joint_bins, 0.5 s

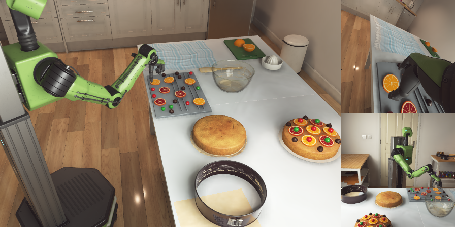R joints 42 -14 85 -92 -16, 646 -20 51, 0 2 -100, 93 37 1, 49, tips 15 3 124, 15 92 126, 6 43 74, -10 40 66. Torso joints 537. Base. Camera -259 -1182 907, 52 60 -61, 75 -66 0

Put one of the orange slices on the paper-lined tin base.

119 128 124 140 125 98 128 135 128 128 123 128 128 128 128 128 128 128 128 128 128 128
